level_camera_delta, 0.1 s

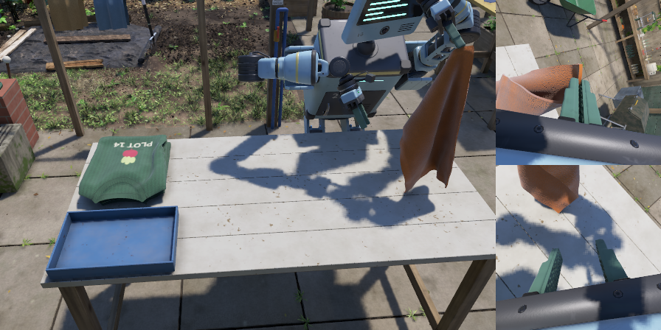R 398 755 1170, 44 76 -49, -42 -31 -85, 47. L 599 451 1109, 35 51 -79, -48 -62 -62, 3. Base. Camera 1798, 0 63 78, 100 0 0

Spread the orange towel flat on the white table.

R513492496495506489500 L499498488500503488498 B500500500
